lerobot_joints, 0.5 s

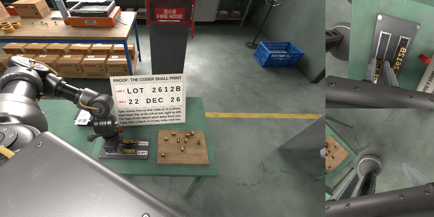R joints -34 145 34 124 -53 27 165, 440 -316 396, 0 0 -100, 0 -100 0, 110. L joints 70 64 -115 127 -58 -31 82, 291 382 62, 0 0 -100, 90 44 0, 19. Torso joints 911. Base. Head 28 50. Camera 117 38 743, 57 30 -77, 47 -88 0
{"right_j1.pos": -34.4, "right_j2.pos": 144.8, "right_j3.pos": 34.0, "right_j4.pos": 123.5, "right_j5.pos": -52.6, "right_j6.pos": 26.7, "right_j7.pos": 165.2, "right_grip.pos": 100, "left_j1.pos": 69.9, "left_j2.pos": 63.9, "left_j3.pos": -115.0, "left_j4.pos": 126.6, "left_j5.pos": -58.0, "left_j6.pos": -31.4, "left_j7.pos": 81.9, "left_grip.pos": 17, "t1.pos": 911.0, "forward.pos": 0.0, "left.pos": 0.0, "turn_left.pos": 0.0, "pan.pos": 27.9, "tilt.pos": 49.9}

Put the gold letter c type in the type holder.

{"right_j1.pos": -34.4, "right_j2.pos": 144.8, "right_j3.pos": 34.0, "right_j4.pos": 123.6, "right_j5.pos": -52.6, "right_j6.pos": 26.7, "right_j7.pos": 165.4, "right_grip.pos": 100, "left_j1.pos": 69.0, "left_j2.pos": 65.2, "left_j3.pos": -114.9, "left_j4.pos": 125.9, "left_j5.pos": -56.5, "left_j6.pos": -31.6, "left_j7.pos": 79.4, "left_grip.pos": 9, "t1.pos": 911.0, "forward.pos": 0.0, "left.pos": 0.0, "turn_left.pos": 0.0, "pan.pos": 27.8, "tilt.pos": 49.9}
